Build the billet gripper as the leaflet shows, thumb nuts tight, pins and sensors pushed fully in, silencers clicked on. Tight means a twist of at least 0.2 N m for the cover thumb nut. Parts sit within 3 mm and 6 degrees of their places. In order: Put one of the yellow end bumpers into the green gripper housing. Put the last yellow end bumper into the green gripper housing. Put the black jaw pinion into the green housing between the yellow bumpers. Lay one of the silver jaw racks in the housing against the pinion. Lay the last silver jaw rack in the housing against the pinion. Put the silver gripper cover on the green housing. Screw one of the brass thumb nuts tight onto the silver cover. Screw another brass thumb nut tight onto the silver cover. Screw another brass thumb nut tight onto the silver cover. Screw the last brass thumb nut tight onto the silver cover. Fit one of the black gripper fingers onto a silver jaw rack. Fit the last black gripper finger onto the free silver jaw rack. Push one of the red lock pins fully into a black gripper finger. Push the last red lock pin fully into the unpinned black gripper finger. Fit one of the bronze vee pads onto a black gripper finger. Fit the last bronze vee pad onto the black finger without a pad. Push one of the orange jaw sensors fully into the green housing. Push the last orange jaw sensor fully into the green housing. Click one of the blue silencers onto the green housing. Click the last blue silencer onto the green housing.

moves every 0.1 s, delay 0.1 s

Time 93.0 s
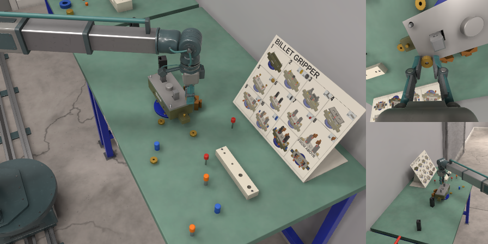C546 R506729498500600500489500599024e481673501

hold
R500501500500488500510
R500501500500475500507
R500501500500457500500
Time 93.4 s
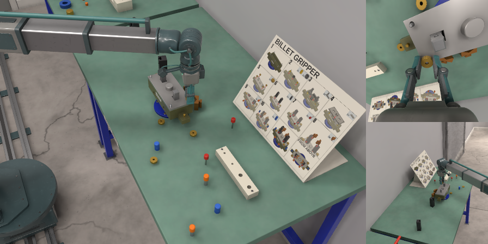C546 R506729498500600500486500599024e481673501

R500500500500444500500
R500499500500437500500
R500499500500435500500
R500500500500434500500
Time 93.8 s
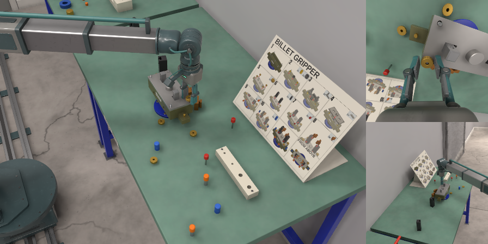C546 R506729498500600500424500565031e481673501

R500500500500433500500
R500500500500433500500
R500500500500434500500
R500500500500434500500
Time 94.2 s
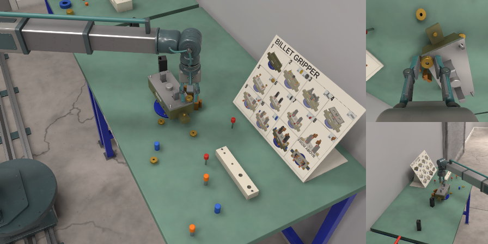C546 R506729498500600500401500487031e481673501

R500500500500434500500
R500500500500434500500
R500500500500434500500
R500500500500434500500
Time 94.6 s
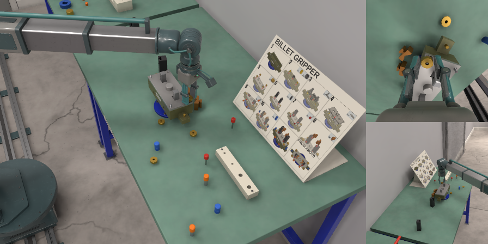C546 R506729498500600500442500418031e481673501

R500500500500433501500
R500500500500433501500
R500500500500434500500
R500500500500434500500
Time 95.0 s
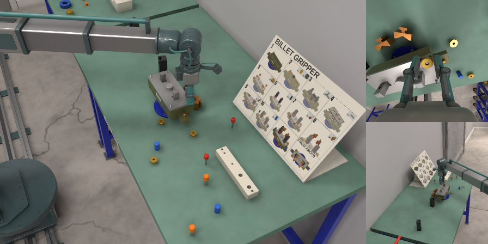C546 R506729498500600500512500401031e481673501

R500500500500434500500
R500500500500434500500
R500500500500434500500
R500500500500434500500
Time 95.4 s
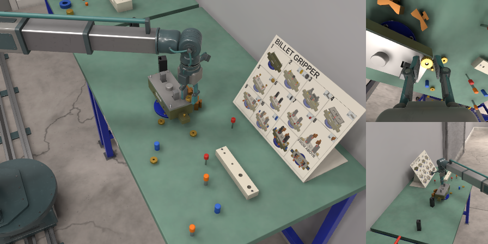C546 R506729498500600500587500450031e481673501

R500500500500433500500
R500500500500433500500
R500500500500434500500
R500500500500434500500
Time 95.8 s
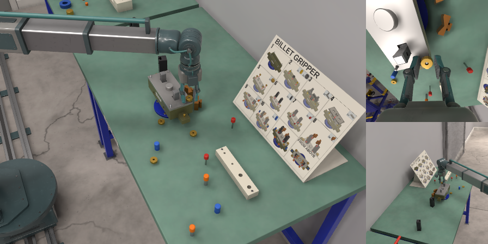C546 R506729498500600500595500531031e481673501

R500500500500436500500
R500500500500445500500
R500500500500460500484
R500500500500487500500
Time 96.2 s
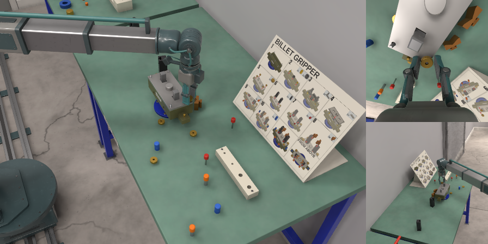C546 R506729498500600500549500587031e481673501

R500500500500513500500
R500500500500538500500
R500500500500555500500
R500500500500563500500
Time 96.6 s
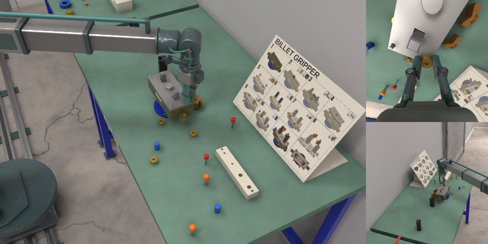C546 R506729498500600500565500576023e481673501

R500500500500566500500
R500500500500566500500
R500500500500566500500
R500500500500566500500
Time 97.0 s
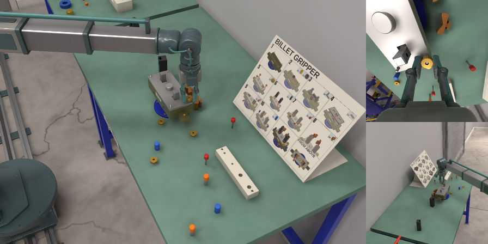C546 R506729498500600500600500504023e481673501

R500500500500567500500
R500500500500567500500
R501500500500567500500
R501500500500566500500
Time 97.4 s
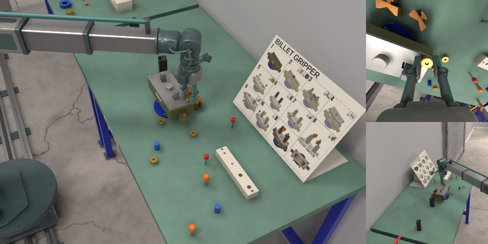C546 R506729498500600500570500429023e481673501

R501500500500566500500
R501500500500566500500
R501500500499566500500
R501500500499566500500
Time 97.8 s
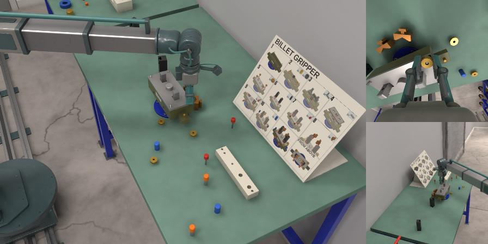C546 R506729498500600500495500400023e481673501

R501500500500567500500
R501500500500567500500
R501500500500566500500
R500500500500566500500
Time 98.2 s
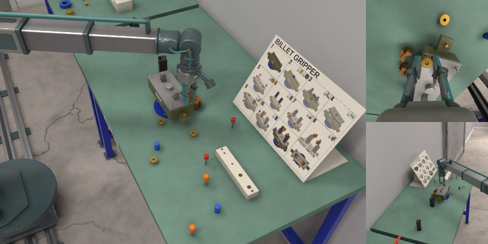C546 R506729498499600500430500429023e481673501

R500500500500566500500
R500500500499567500500
R500500500499567500500
R500501500499566500500
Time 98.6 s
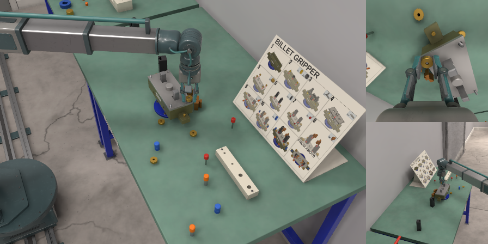C546 R506729498500600500401500514023e481673501

R500501500500566500500
R500501500500566500500
R500501500500565500500
R500501500500555500500
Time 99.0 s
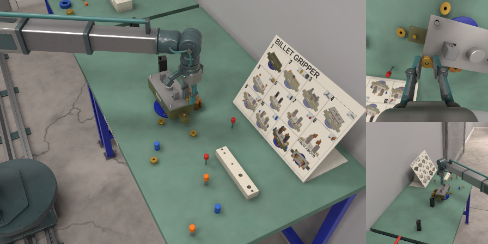C546 R506729498500600500435500576023e481673501

R500500500500542500500
R500500500500525500500
hold
hold
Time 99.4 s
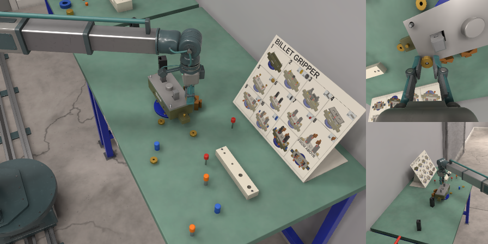C546 R506729498500600500488500599023e481673501

hold
hold
R500500500500488500510
R500500500500475500508
R500500500500457500500
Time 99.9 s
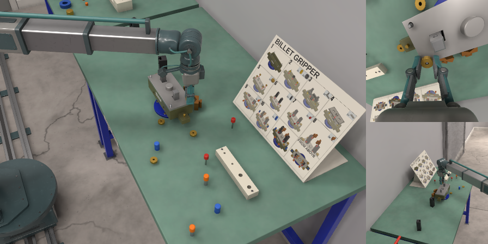C546 R506729498500600500485500599025e481673501

R500500500500444500500
R500500500500436500500
R500500500500434500500
R500500500500434500500
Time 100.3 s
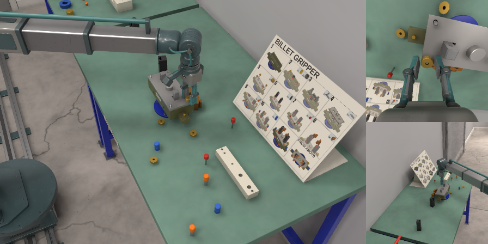C546 R506729498500600500438500578032e481673501

R500500500500433500500
R500500500500433500500
R500500500500433500500
R500500500500433500500
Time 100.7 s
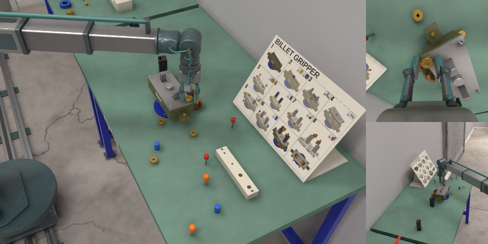C546 R506729498500600500400500506032e481673501

R500500500500433500500
R500500500500433500500
R500500500500433500500
R500500500500433500500
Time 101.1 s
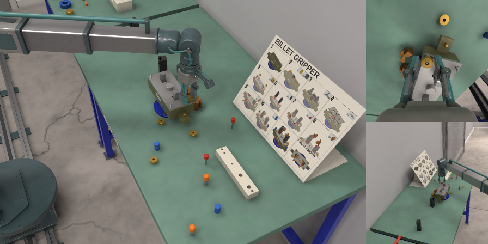C546 R506729498500600500436500423032e481673501

R500500500500433501500
R500500500500433501500
R500500500500434500500
R500500500500434500500
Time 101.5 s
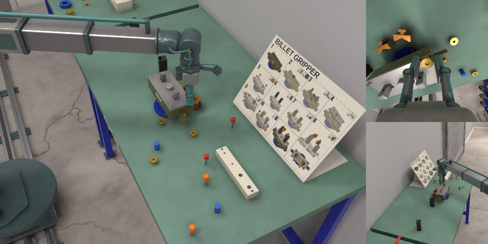C546 R506729498500600500504500400032e481673501

R500500500500433500500
R500500500500433500500
R500500500500435500500
R500500500500445500500
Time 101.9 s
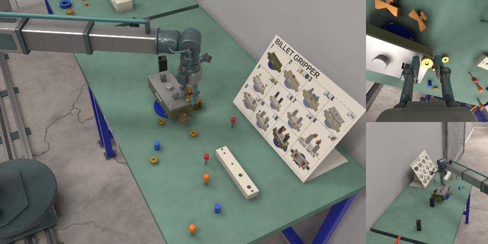C546 R506729498500600500583500445032e481673501

R500500500500459500469
R500500500500486500500
R500500500500513500500
R500500500500538500500
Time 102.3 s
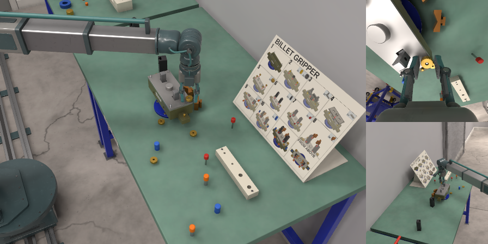C546 R506729498500600500600500494032e481673501

R500500500500554500500
R500500500500563500500
R500501500500565500500
R500501500500566500500
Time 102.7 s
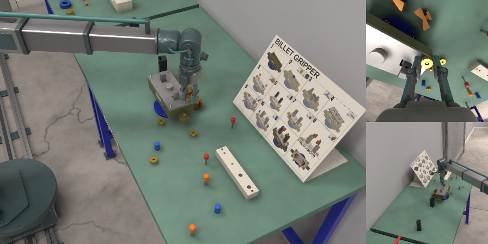C546 R506729498500600500580500440023e481673501

R500501500500566500500
R500501500500566500500
R500501500500565500500
R500501500500565500500
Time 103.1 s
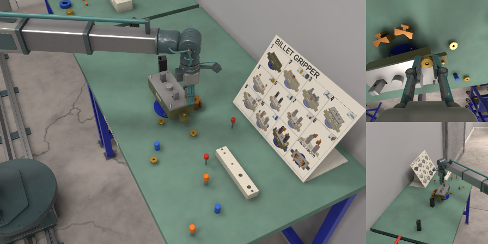C546 R506730498500600500511500401023e481673501

R500501500500566500500
R500501500500566500500
R500501500500566500500
R500501500500566500500
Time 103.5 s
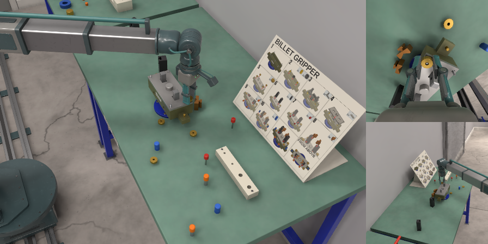C546 R506730498500600500435500424023e481673501

R500501500500566500500
R500501500500566500500
R500501500500563500500
R500501500500547500500
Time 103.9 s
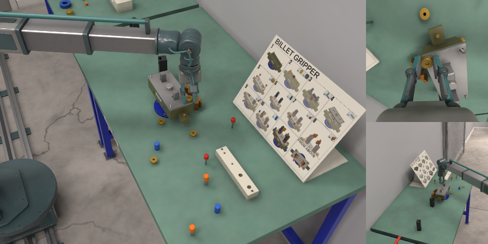C546 R506730498500600500401500486024e481673501

R500500500500498500500
hold
hold
hold
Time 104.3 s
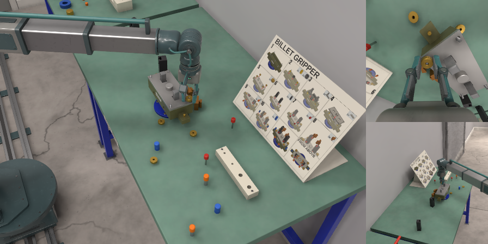C546 R506730498500600500401500517024e481673501

hold
R500500500500515500500
R500500500500529500500
R500500500500531500500
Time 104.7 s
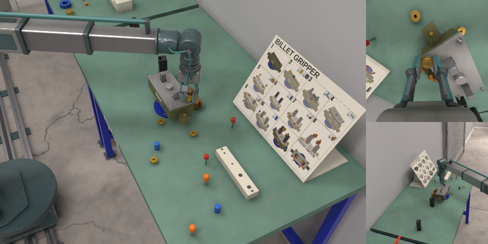C546 R506730498500600500401500514023e481673501

R500500500500524500500
R500500500500517500500
R500500500500514500500
R500500500500513500500
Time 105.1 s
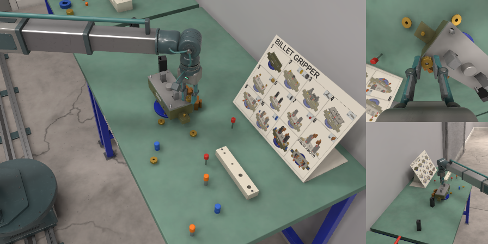C546 R506730498500600500412500548024e481673501

R500500500500513500500
R500500500500513500500
R500500500500514500500
R500500500500514500500
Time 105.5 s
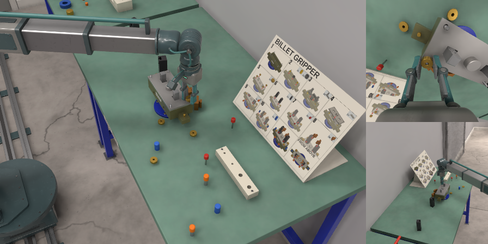C546 R506730498500600500421500561023e481673501

R500500500500514500500
R500500500500514500500
R501500500500514500500
R501500500500514500500
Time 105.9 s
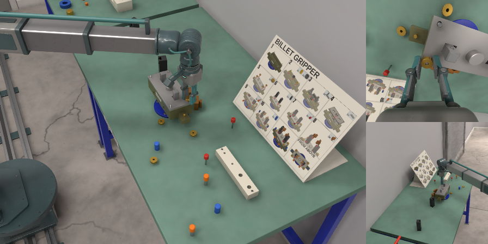C546 R506730498500600500432500574024e481673501

R500500500500514500500
R500500500500513500500
R500500500500513500500
hold
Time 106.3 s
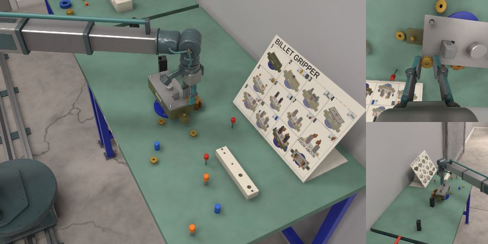C546 R506730498500600500446500584024e481673500

hold
R500500500500501500500
hold
hold
R500500500500505500500
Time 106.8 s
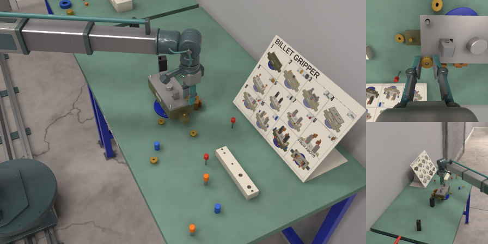C546 R506730498500600500452500588023e481673501

R500500500500509500500
R500500500500511500500
R500500500500512500500
R500500500500512500500
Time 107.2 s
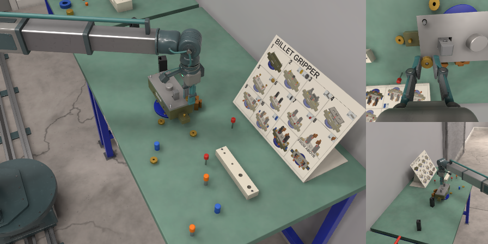C546 R506730498500600500459500591023e481673500

R500500500500512500500
R500500500500498500500
hold
R500500500500494500500
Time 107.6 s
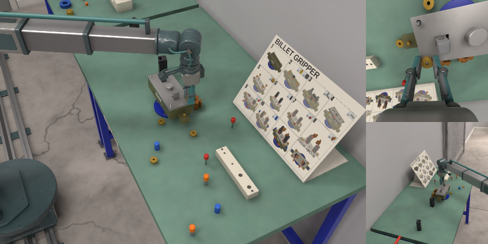C546 R506730498500600500469500595023e481673500

hold
hold
R500500500500499500510
R500500500500500500508
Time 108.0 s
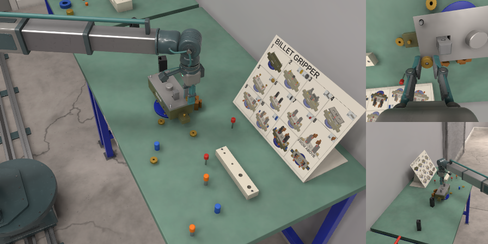C546 R506730498500600500464500593023e481673500

hold
R500500500500500500500
hold
hold
R500495500
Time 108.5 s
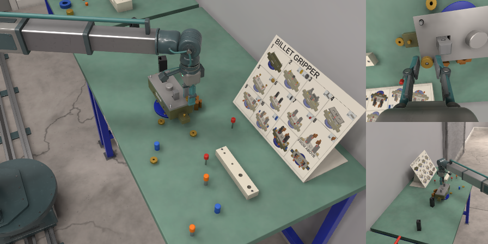C546 R506730498500600500464500593031e481673500

R500488500
R500477499500499500500
R498469497500497500500
R494469491500491500500
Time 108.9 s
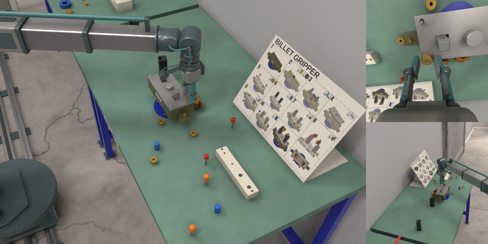C546 R506726498500600500464500593031e481670500

R489477482500483500503
R482494469500471500503
R477510459500461500500
R472523451500453500500
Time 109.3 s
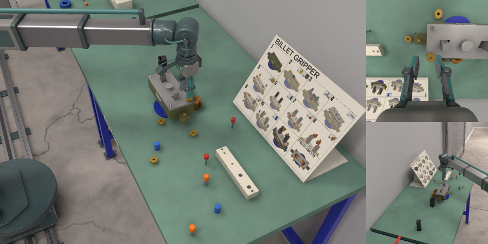C546 R503717494500600500451500587034e477662495

R470530447500449500500
R468533445500447500500
R468533445500447500500
R468533446499448500503
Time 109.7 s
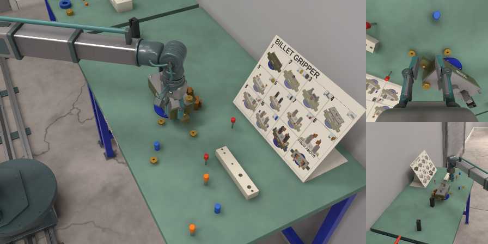C546 R491727473500600501408500538034e467671479

R469532447499449500500
R473531454499455500500
R478527462500463500500
R486521475500476500500
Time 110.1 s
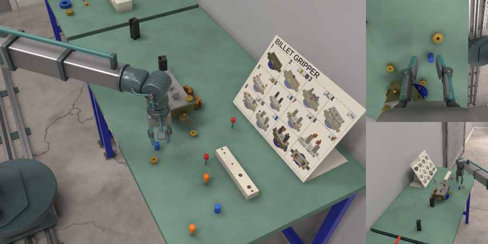C546 R480739455500600500403500477037e456681463

R492514485500486500500
R496508494
R498504498499497500500
hold
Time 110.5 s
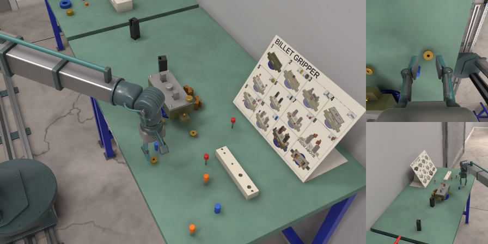C546 R476745448500600501411500455037e453686457

hold
hold
R500506500
R499513500500501500500
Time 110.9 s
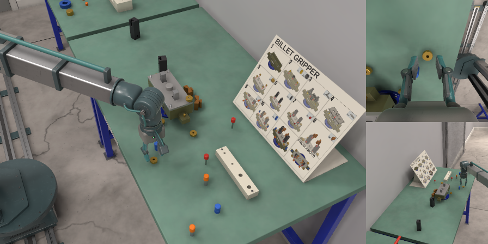C546 R476745448500600500411500454037e453687457

R499518501
R499518501
R500512501
R500506500
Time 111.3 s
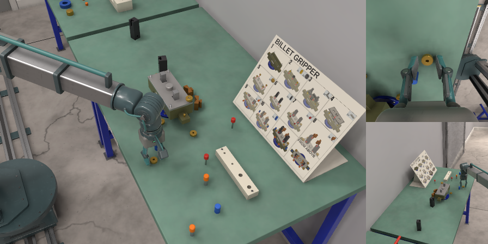C546 R475751448500600500411500455037e452691458

hold
R500500500500500500477
hold
hold
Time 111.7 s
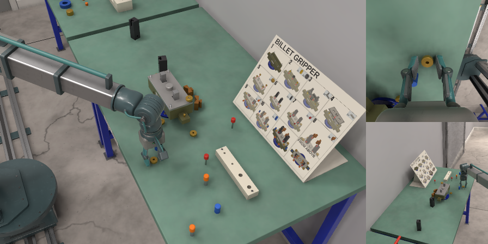C546 R475752448500600500411500455037e452692458

hold
hold
hold
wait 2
R500495500
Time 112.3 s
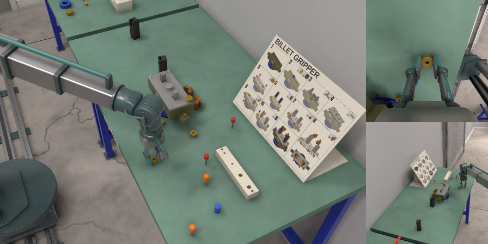C546 R475752448500600500411500455024e452692458

R500489500
R499479502500497500500
R499472505500493500500
R499469512500484500500
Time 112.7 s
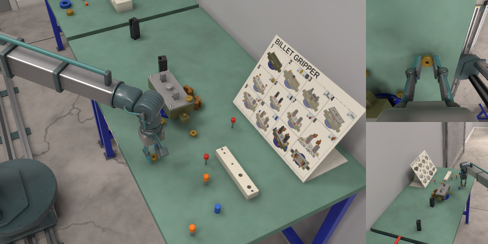C546 R475747448500600500412500453024e452689458

R499471519500474500500
R498478528500462501500
R498483533500453501500
R497487537501448500500
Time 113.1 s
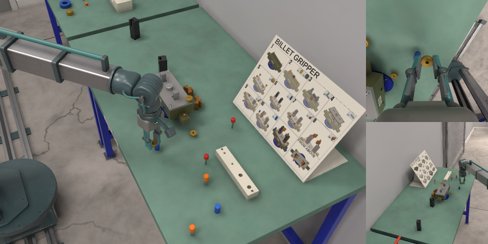C546 R475737456500600500434500425024e452680463

R497488538501447500500
R497488538500446500500
R498488538500446500500
R497489538500445500500
